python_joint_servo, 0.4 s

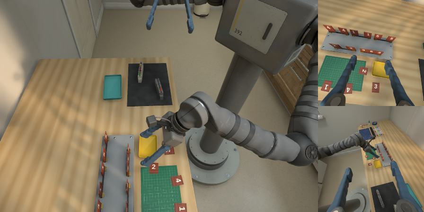R joints 63 53 -22 144 -126 106 -2, 408 -134 405, 53 58 -62, 75 -66 3, 124. L joints 52 25 -51 97 73 -93 -134, 647 51 122, 47 -33 -82, -57 -82 0, 92. Camera 838 319 749, -42 -48 -77, -78 63 4
right.servo_j([1.103, 0.931, -0.383, 2.510, -2.198, 1.842, -0.041])
right.gripper.move(0.124)
left.servo_j([0.911, 0.432, -0.891, 1.698, 1.278, -1.632, -2.336])
left.gripper.move(0.092)

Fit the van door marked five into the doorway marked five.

left.servo_j([0.869, 0.365, -0.921, 1.542, 1.161, -1.478, -2.455])
left.gripper.move(0.043)
